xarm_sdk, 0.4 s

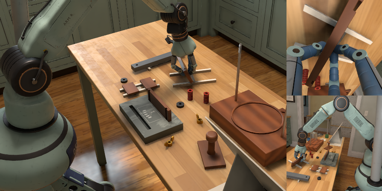R 489 272 42, 21 0 -98, 98 1 21, 10, tips 0 -24 146, 7 3 146, -7 3 146. Base. Camera 284 -915 779, 1 82 -57, 99 -7 -8
arm.set_servo_cartesian([489.4, 272.1, 41.6, 167.9, 0.1, 90.8])
arm.set_gripper_position(61)
arm.move_thumb(0.0, -24.3, 146.2)
arm.move_index(6.6, 3.0, 146.0)
arm.move_middle(-6.9, 3.3, 145.9)
base.move(0.0, 0.0, 0.0)

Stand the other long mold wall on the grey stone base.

arm.set_servo_cartesian([489.8, 272.6, 59.3, 177.0, 0.3, 90.9])
arm.set_gripper_position(49)
arm.move_thumb(0.0, -23.6, 145.9)
arm.move_index(4.8, 2.6, 145.4)
arm.move_middle(-5.9, 3.3, 145.9)
base.move(0.0, -0.1, 0.0)
